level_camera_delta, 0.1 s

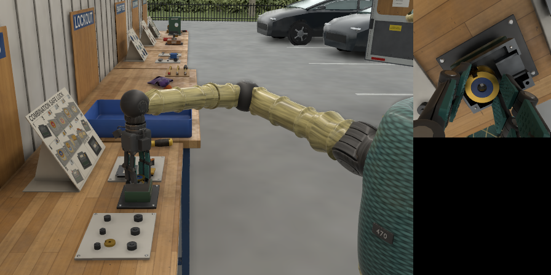R -211 567 1254, 0 100 1, 69 -1 73, 41. Base. Camera 660, 1 33 94, 100 -2 0

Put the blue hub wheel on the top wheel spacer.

R500500500500500500510
